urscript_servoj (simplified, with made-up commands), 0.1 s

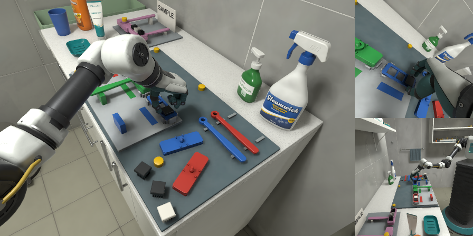R joints 42 3 60 -17 -71 34, 647 -318 65, 0 0 -100, 83 -56 0, 37, tips 15 20 124, 24 73 125, 6 73 125, -10 40 66, -21 39 60. Torso joints 449. Base. Camera 223 -492 485, 66 22 -71, 36 -93 4
servoj([0.7392, 0.0598, 1.0448, -0.3020, -1.2378, 0.5892])
rq_move(155)
set_thumb([0.015, 0.020, 0.124])
set_index([0.024, 0.073, 0.125])
set_middle([0.006, 0.073, 0.125])
set_ring([-0.010, 0.040, 0.066])
set_little([-0.021, 0.039, 0.060])
set_torso([0.449])
set_base([0.000, 0.000, 0.0000])

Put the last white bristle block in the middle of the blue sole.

servoj([0.6885, 0.0793, 1.1865, -0.2816, -1.3301, 0.5730])
set_middle([0.007, 0.074, 0.125])
set_ring([-0.010, 0.040, 0.065])
set_little([-0.021, 0.039, 0.059])
set_base([0.000, 0.000, -0.0001])
